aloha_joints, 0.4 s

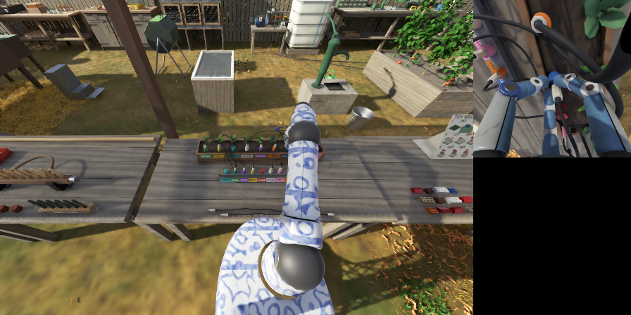R joints 9 64 -15 52 14 65 20, 664 -166 132, 1 -1 -100, 75 -66 1, 12, tips 0 -14 147, 13 4 147, -14 3 146. Torso joints 586. Base. Head 0 51. Camera 16 151 824, 63 0 -78, 0 -100 0
[0.156, 1.112, -0.258, 0.909, 0.250, 1.139, 0.348, 0.08, 0.000, -0.014, 0.147, 0.013, 0.004, 0.147, -0.014, 0.003, 0.146, 0.586, 0.000, 0.000, 0.000, -0.005, 0.893]

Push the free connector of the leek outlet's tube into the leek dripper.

[0.162, 1.093, -0.261, 0.879, 0.246, 1.184, 0.349, 0.16, 0.000, -0.019, 0.147, 0.016, 0.010, 0.147, -0.016, 0.010, 0.147, 0.586, 0.000, 0.000, 0.000, -0.004, 0.893]
